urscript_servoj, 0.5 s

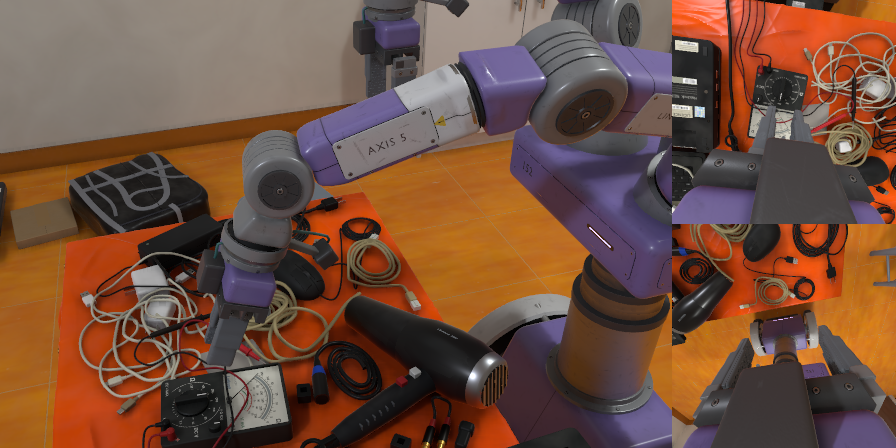R joints -27 24 -5 99 -18 66 31, 425 -64 259, 0 0 -100, 0 -100 0, 94. L joints -1 65 -2 45 -22 50 5, 711 183 110, 36 1 -93, -6 -100 -3, 24. Torso joints 124. Camera 728 761 656, -22 -80 -56, -96 28 -2
servoj([-0.4728, 0.4105, -0.0823, 1.7364, -0.3173, 1.1535, 0.5466]) # right
rq_move(0) # right
servoj([-0.0228, 1.1379, -0.0426, 0.7797, -0.3926, 0.8738, 0.0854]) # left
rq_move(189) # left
set_torso([0.124])

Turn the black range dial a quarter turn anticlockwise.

servoj([-0.0177, 1.1671, -0.0450, 0.7564, -0.3945, 0.8529, 0.0859]) # left
